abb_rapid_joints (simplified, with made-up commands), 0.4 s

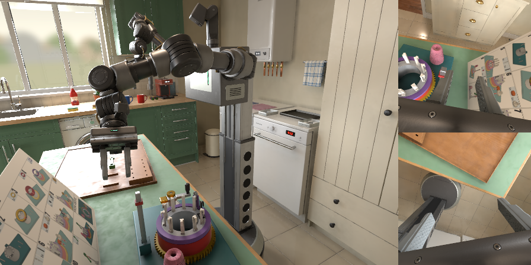R joints -37 146 60 137 -60 32 160, 372 -224 348, 0 0 -100, 50 -87 0, 110. L joints 101 22 -128 54 -84 -22 24, 688 517 234, 21 76 -62, 98 -20 8, 40. Torso joints 842. Base. Camera 764 1038 482, -48 -82 -31, -85 52 -4
T_ROB_R: MoveAbsJ [-36.7,146.2,60.5,136.6,-60.4,31.6,159.6], v10, fine, tool0;
T_ROB_R: g_MoveTo 110.0;
T_ROB_L: MoveAbsJ [100.6,21.9,-127.8,53.8,-83.5,-22.2,24.1], v10, fine, tool0;
T_ROB_L: g_MoveTo 39.9;
Set_torso [842.4];
Set_base [0.0,0.0,0.0];

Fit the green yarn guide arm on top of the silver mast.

T_ROB_R: MoveAbsJ [-36.5,146.2,60.5,136.8,-60.4,31.7,159.8], v300, fine, tool0;
T_ROB_L: MoveAbsJ [100.5,21.7,-127.7,53.5,-83.5,-22.1,24.0], v500, fine, tool0;
Set_base [0.1,0.0,-11.1];
